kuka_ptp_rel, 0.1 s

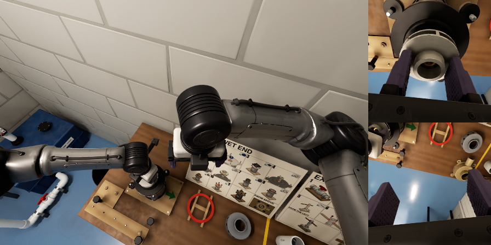R joints 78 20 -66 121 91 -113 100, 379 -31 490, 0 0 -100, 0 -100 0, 94. L joints 76 37 -106 114 68 -73 -131, 419 137 229, 0 1 -100, -55 -84 -1, 47. Torso joints 520. Base. Camera 230 -1 876, 54 -1 -84, -2 -100 0

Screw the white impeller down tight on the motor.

L: PTP_REL {A1 -1.36, A2 0.22, A3 1.71, A4 -0.01, A5 -0.46, A6 -1.15, A7 11.37}
L: GRIP(53.5)
